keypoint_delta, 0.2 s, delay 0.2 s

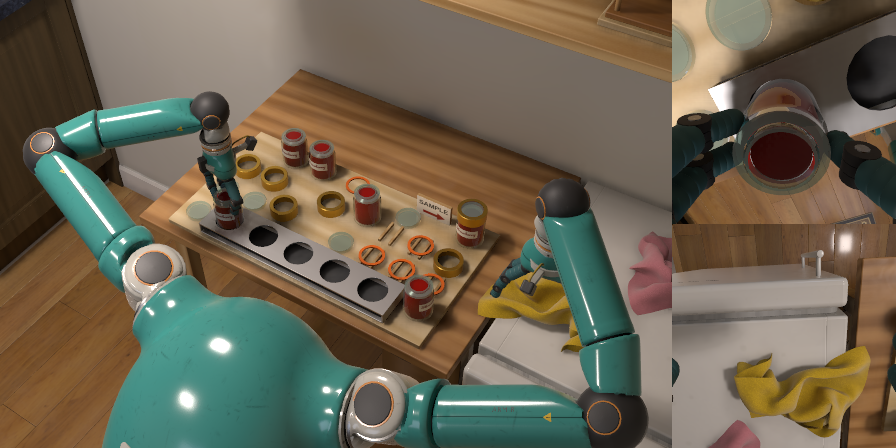R 283 1147 879, 0 100 1, -83 -1 56, 126, tips 0 -75 146, 12 74 147, -12 74 147. L -273 1285 1273, 1 100 0, 52 0 -85, 47, tips 0 32 145, 12 -32 146, -12 -33 147. Base. Camera 1383, -3 73 68, 100 4 0

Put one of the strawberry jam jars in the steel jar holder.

R500500500i500500500m500500500 L500509500493501513508501488t500472491i500523494m500524493 B500500500
